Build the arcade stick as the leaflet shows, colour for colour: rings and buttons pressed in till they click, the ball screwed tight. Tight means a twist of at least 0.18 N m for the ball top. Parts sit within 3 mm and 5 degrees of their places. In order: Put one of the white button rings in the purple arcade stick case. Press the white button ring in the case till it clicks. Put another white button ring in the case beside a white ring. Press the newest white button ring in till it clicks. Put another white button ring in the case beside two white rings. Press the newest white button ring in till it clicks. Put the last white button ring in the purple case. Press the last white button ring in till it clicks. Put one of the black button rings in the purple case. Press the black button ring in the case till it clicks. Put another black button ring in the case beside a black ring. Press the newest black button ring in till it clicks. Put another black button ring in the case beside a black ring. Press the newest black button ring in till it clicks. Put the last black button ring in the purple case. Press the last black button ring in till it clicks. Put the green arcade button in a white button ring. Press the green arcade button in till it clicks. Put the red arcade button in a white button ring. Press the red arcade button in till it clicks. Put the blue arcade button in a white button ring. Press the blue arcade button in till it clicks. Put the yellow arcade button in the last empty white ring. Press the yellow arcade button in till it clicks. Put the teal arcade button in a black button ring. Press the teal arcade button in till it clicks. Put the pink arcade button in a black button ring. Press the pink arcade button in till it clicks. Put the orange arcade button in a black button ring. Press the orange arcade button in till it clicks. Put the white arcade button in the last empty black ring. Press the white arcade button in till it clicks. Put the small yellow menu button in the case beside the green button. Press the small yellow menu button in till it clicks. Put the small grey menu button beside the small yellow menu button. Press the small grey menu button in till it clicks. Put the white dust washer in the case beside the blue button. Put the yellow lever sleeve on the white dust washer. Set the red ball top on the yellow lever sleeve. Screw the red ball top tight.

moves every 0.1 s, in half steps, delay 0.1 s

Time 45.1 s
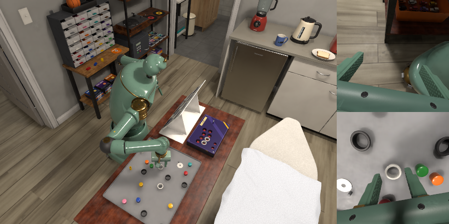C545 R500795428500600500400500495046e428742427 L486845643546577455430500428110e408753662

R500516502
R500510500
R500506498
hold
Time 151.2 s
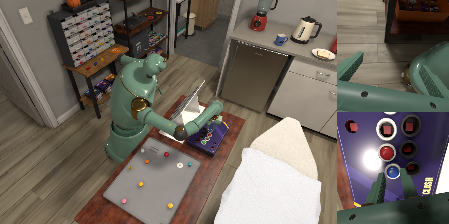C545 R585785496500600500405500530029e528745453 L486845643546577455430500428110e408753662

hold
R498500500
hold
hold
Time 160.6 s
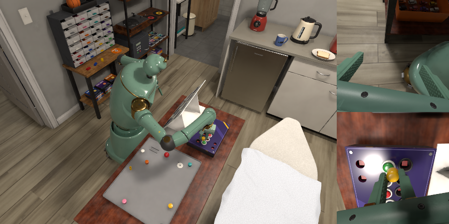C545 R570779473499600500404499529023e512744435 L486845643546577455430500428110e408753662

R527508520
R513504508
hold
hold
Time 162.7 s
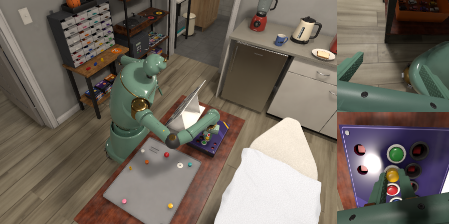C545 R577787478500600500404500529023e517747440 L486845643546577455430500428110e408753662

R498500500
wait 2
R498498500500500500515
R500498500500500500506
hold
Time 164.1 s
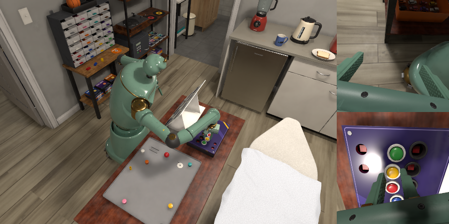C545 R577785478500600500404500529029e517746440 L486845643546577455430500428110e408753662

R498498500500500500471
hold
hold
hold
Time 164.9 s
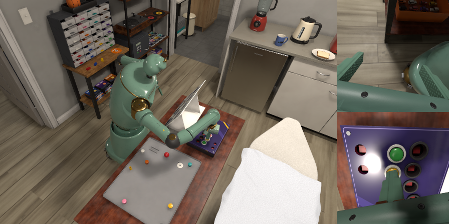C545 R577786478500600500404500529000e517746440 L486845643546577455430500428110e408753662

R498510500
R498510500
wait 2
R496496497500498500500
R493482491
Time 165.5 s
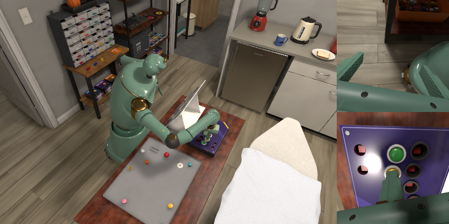C545 R577786478501600500404500529000e517747440 L486845643546577455430500428110e408753662

R478472470500492500500
R461472449500484502531
R448480429500478500500
R442490420500472500524
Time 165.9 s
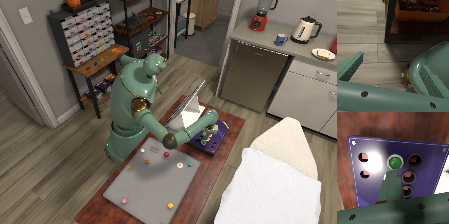C545 R573782472500600500402500522012e512744435 L486845643546577455430500428110e408753662

R438500415500468502500
R439508413500466502500
R438516415500466502500
R440524418500468502500
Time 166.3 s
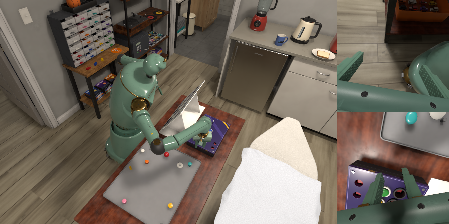C545 R560782454501600500400501499036e495742425 L486845643546577455430500428110e408753662

R447528427500474502500
R456530442500480500500
R470526459500488500500
R480518473500494502500
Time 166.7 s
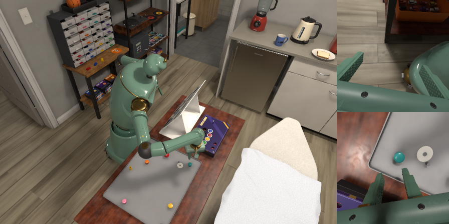C545 R549788438500600500402501479036e479743420 L486845643546577455430500428110e408753662

R490510488
R496502497500498500500
hold
hold
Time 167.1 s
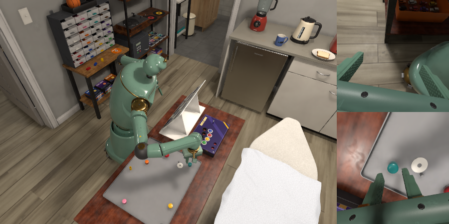C545 R546791435500600501403500476036e476744419 L486845643546577455430500428110e408753662

R498512498
R499524496
R499526496
R498522498
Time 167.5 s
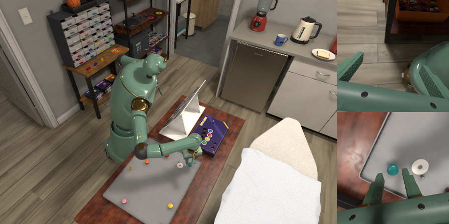C545 R546793434500600501403500476036e475744419 L486845643546577455430500428110e408753662

R498518498
R498512500
hold
hold
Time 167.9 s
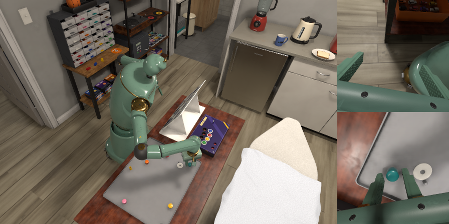C545 R546797434500600501403500476036e475745419 L486845643546577455430500428110e408753662

R500500500
R500500500500500500464
hold
hold
hold
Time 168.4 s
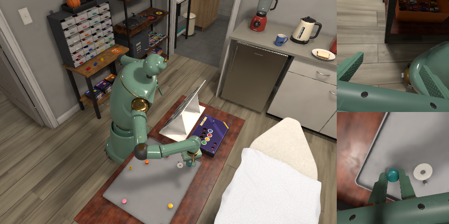C545 R546798434500600501403500476023e475745419 L486845643546577455430500428110e408753662

R500496500
R500488500
R500476500
R498462500
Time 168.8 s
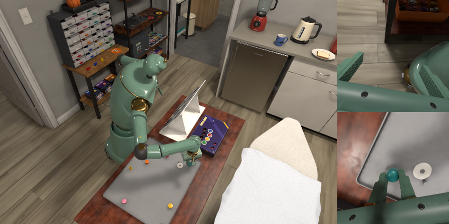C545 R546796434500600501403500476023e475745419 L486845643546577455430500428110e408753662

R500456500
R500460500
R500472500
hold
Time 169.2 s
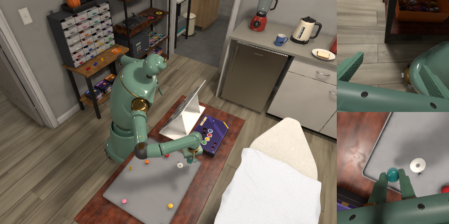C545 R546788434500600501403500476023e475743419 L486845643546577455430500428110e408753662

hold
hold
hold
R502488511
R509476522
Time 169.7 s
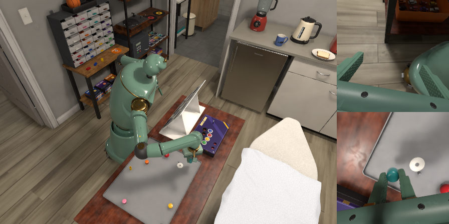C545 R546787434500600501403500476023e476743419 L486845643546577455430500428110e408753662

R518470539498498500500
R525468557500496500500
R533470572500496500500
R538476583500496500500
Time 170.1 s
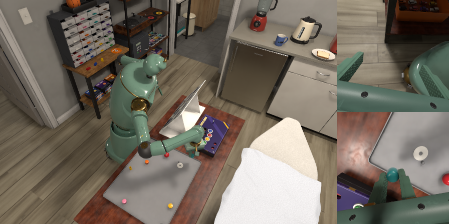C545 R550781442500600500403500474023e482742421 L486845643546577455430500428110e408753662

R541484589500496500500
R540490591502494500500
R540498591502494498500
R541504589500496498500
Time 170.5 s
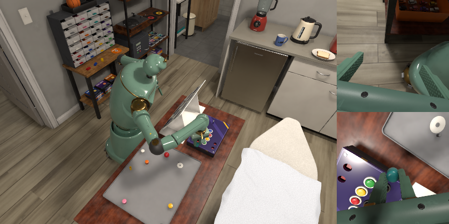C545 R558778460499600500404499471023e497741426 L486845643546577455430500428110e408753662

R536512581500496498500
R528514565
R521514546502498500500
R513512530
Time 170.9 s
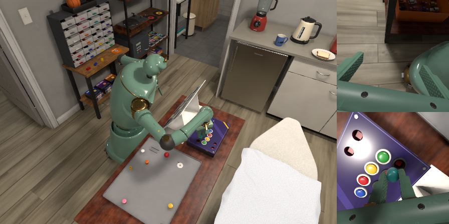C545 R566780478500600500405500468023e510742434 L486845643546577455430500428110e408753662

R506508515
hold
R498498500
hold
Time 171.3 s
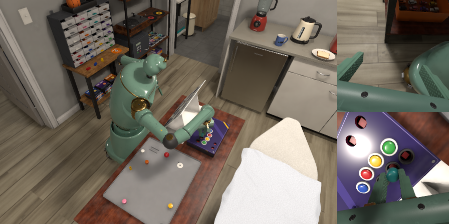C545 R568781482500600500405500468023e513743437 L486845643546577455430500428110e408753662

R498500500
R500508500
R500514500
R500514500
R498512500
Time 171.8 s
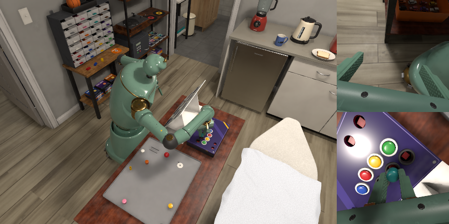C545 R568783482499600500405500468023e513744437 L486845643546577455430500428110e408753662

R498510500
R498510500
R500510500
R500510500
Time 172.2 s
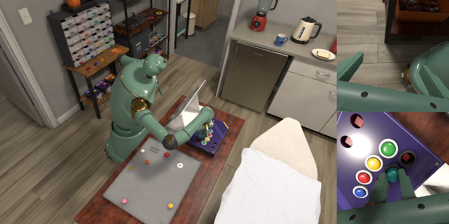C545 R568786482500600500405500468023e513745436 L486845643546577455430500428110e408753662

hold
R498502500
hold
hold
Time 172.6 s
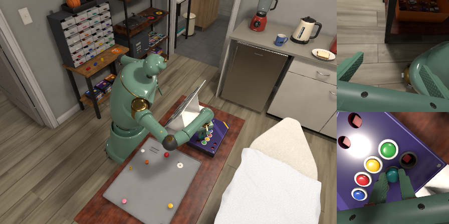C545 R568787482500600500405500468023e513746436 L486845643546577455430500428110e408753662

hold
R500500500500500498515
R500500500500500498506
hold
hold
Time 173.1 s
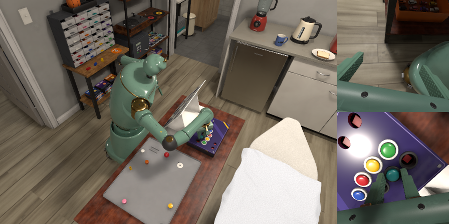C545 R568788482500600500405500468029e512746436 L486845643546577455430500428110e408753662

R498492500
R498482500
R498480500
hold
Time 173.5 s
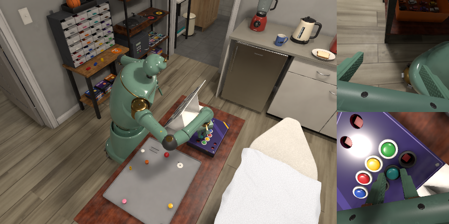C545 R568785482500600500405501468029e512745436 L486845643546577455430500428110e408753662

R500496500
R500498500500500500471
hold
hold
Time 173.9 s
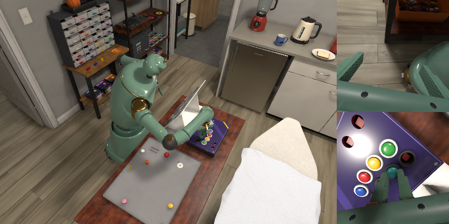C545 R568785482500600501405500468003e513745436 L486845643546577455430500428110e408753662

hold
R500500500
R500506500
R500512500
R498514500
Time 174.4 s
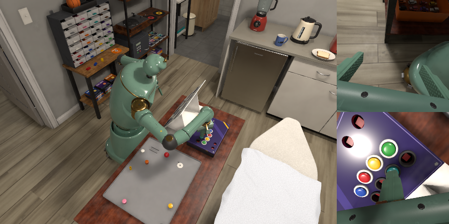C545 R568785482500600501405500468000e513745436 L486845643546577455430500428110e408753662

R498512500
hold
hold
R496496497500500502500
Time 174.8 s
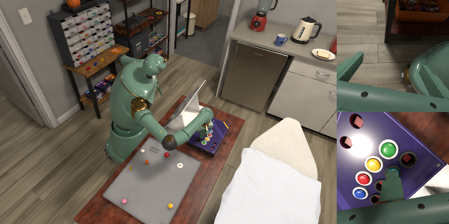C545 R568787482501600501405501468000e512746436 L486845643546577455430500428110e408753662

R489484492
R470476475500506500500
R450478456500512500500
R435482439500516500500
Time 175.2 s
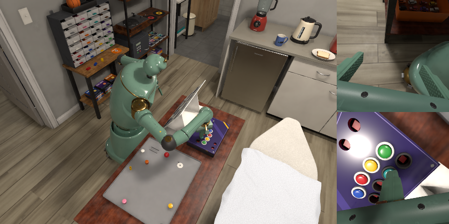C545 R565784479500600500405500469000e510744434 L486845643546577455430500428110e408753662

R426486430500518500514
R422488429500520502507
R420490427500522502505
R420492427500524502500
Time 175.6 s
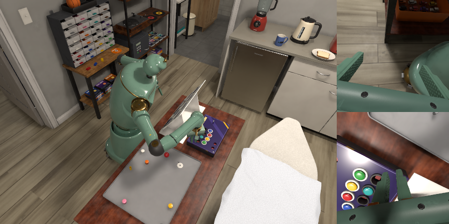C545 R550781465501600500402501482005e492743424 L486845643546577455430500428110e408753662

R419494426500526502513
R420496427500528502500
R420498427500528500508
R420500427500528500500
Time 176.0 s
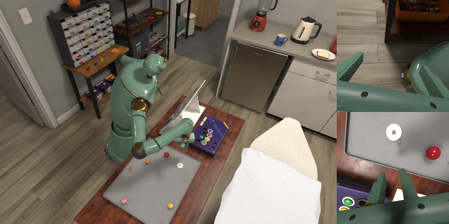C545 R533780449500600500400500501027e469742419 L486845643546577455430500428110e408753662

R420500427500530502500
R420500427500530502500
R420502427500528502500
R420502427498530502500
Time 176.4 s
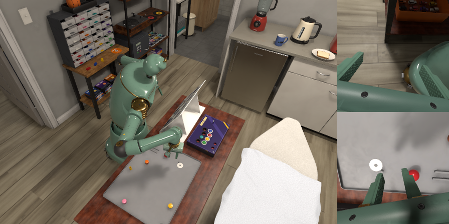C545 R516780433501600501403500523035e446740420 L486845643546577455430500428110e408753662

R420504427498530500504e422496530
R420506427500530500500e430498531
R420506427500528502497e438498531
R420506429498528502500e444496532
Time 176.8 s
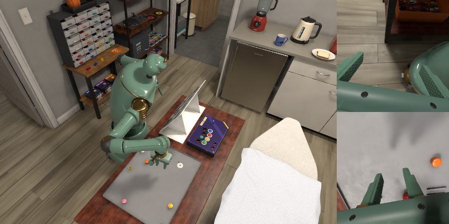C545 R499781418501600501410500544039e428739427 L486845643546577455430500428110e408753662

R422508429498528502500e453496529
R422510427500528502500e461496526
R422510427500526500500e470498522
R422512427498524500500e475500518
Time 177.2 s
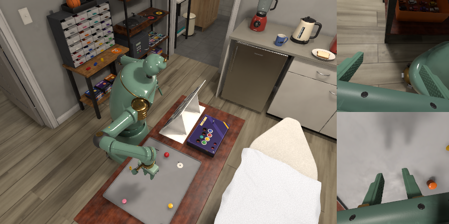C545 R482783402500600501421500562036e417738433 L486845643546577455430500428110e408753662

R422514429498524502500e482500513
R422516429498522502500e491500509
R426518430498520502500e495502505
R433518437498518500500e503504496
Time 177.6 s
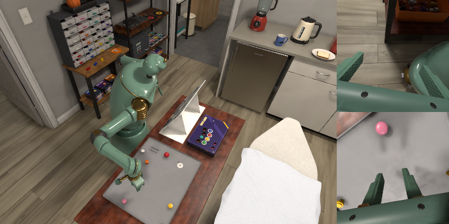C545 R465787386500600501434500575036e413738437 L486845643546577455430500428110e408753662

R444516447500514500500e505504495
R460514461500508502500e507504495
R474510474498506502500
R488504486
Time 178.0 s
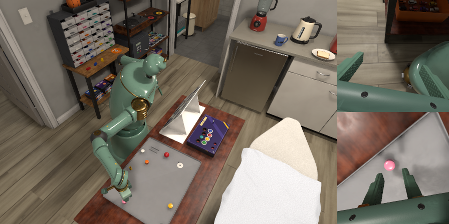C545 R453790375501600501442500581036e414739436 L486845643546577455430500428110e408753662

hold
hold
R502500500
hold
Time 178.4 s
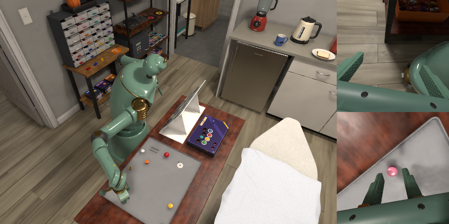C545 R451791373500600500443500582036e414740436 L486845643546577455430500428110e408753662

hold
R502500500
hold
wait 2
R502512500
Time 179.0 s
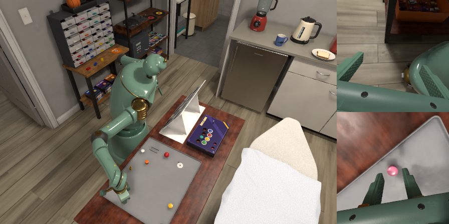C545 R452791373500600500443500582036e414740436 L486845643546577455430500428110e408753662

R504524501
R504526501
R504522501
R502516500
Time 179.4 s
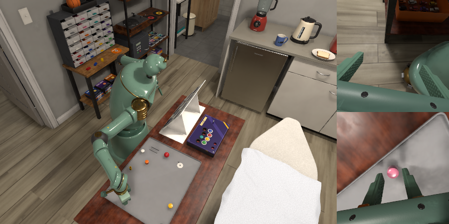C545 R452795373500600500443500582036e414742435 L486845643546577455430500428110e408753662

R500512500
hold
hold
R500500500500500500464
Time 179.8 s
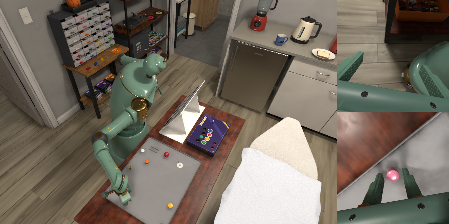C545 R453798373500600500443500582036e414743435 L486845643546577455430500428110e408753662

hold
hold
hold
R498498502
R498492500
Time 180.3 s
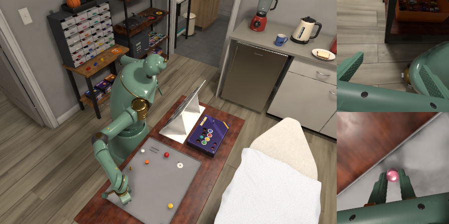C545 R453798373500600500443500582023e414743435 L486845643546577455430500428110e408753662

R500482500
R500468500e502490498
R500460502
R500458500
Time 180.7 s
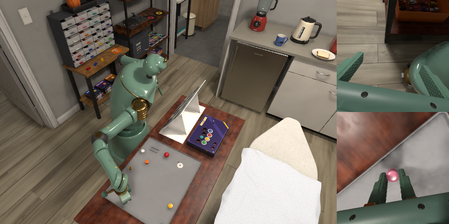C545 R453794373500600500443500582023e414741435 L486845643546577455430500428110e408753662

R500464500
R500480500
hold
hold
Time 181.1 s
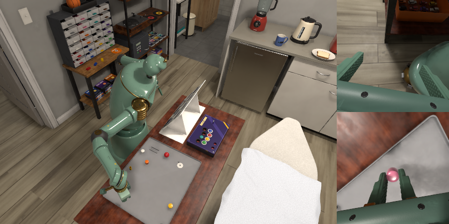C545 R453787373500600500443500582023e415737435 L486845643546577455430500428110e408753662

R509492509
R523484522
R537480536
R549478546500502500500e498500502
